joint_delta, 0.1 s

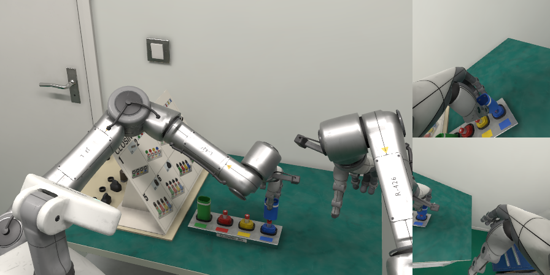R joints 94 70 -49 90 -98 95 -141, 623 -251 317, 0 0 -100, 100 0 0, 104, tips 9 -10 133, 25 112 135, 7 113 135, -11 113 131. L joints 116 33 -104 96 80 -75 113, 709 -3 129, 2 1 -100, -91 -42 -2, 20, tips 15 -31 134, 26 -67 135, 6 -67 135, -11 -47 60. Torso joints 552. Base. Camera -204 -595 959, 64 59 -50, 68 -73 0

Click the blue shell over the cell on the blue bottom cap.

Rt500500500 L500503500503499500500485t500471489i497515495m500514493r500501500 B500500500
